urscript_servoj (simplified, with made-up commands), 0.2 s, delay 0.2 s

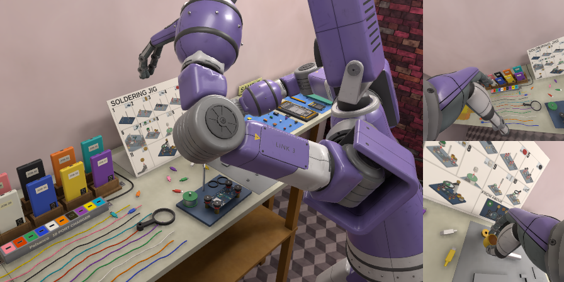R joints 87 63 -91 96 36 -67 94, 525 -386 55, 0 -1 -100, 73 -68 0, 22, tips 15 28 124, 24 66 126, 6 64 125, -10 40 60. L joints 138 34 -63 98 -97 111 -120, 464 111 541, 0 0 -100, -100 0 0, 96, tips 15 12 123, 21 -106 124, 4 -106 125, -13 -107 122. Torso joints 465. Base. Camera 111 870 877, 27 -81 -52, -94 -34 3
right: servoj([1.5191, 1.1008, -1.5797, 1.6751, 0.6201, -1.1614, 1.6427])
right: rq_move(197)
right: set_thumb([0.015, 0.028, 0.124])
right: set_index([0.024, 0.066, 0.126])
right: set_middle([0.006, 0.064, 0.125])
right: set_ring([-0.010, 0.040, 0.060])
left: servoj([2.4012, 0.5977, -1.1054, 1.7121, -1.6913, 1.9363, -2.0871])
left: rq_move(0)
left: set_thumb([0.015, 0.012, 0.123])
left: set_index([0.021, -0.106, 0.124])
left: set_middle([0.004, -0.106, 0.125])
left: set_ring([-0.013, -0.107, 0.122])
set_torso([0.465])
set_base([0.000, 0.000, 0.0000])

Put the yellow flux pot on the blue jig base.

right: servoj([1.5197, 1.1376, -1.6060, 1.8544, 0.5665, -1.0707, 1.5022])
right: rq_move(236)
right: set_thumb([0.017, 0.049, 0.118])
right: set_index([0.022, 0.053, 0.123])
right: set_middle([0.006, 0.056, 0.122])
right: set_ring([-0.010, 0.042, 0.057])
left: servoj([2.4062, 0.5962, -1.1037, 1.7090, -1.6906, 1.9388, -2.0883])
set_torso([0.464])
